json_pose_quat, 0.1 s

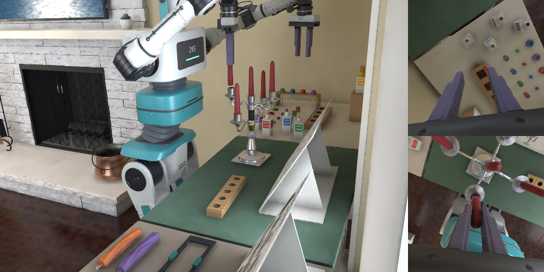R 250 117 1178, 0 -1 -100, 26 -96 1, 17. L 441 481 1158, 0 0 -100, -92 39 0, 44. Base. Camera 857 -1291 1426, -44 83 -34, 89 45 -5
{"right": {"position": [0.250, 0.117, 1.178], "rotation": [0.004, 0.991, 0.133, -0.002], "gripper": 0.017}, "left": {"position": [0.441, 0.481, 1.158], "rotation": [0.001, 0.550, -0.835, -0.001], "gripper": 0.044}, "base": [0.000, 0.000, 0.000]}

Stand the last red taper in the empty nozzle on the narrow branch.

{"right": {"position": [0.251, 0.119, 1.177], "rotation": [0.000, 0.991, 0.132, 0.000], "gripper": 0.012}, "left": {"position": [0.441, 0.480, 1.158]}}
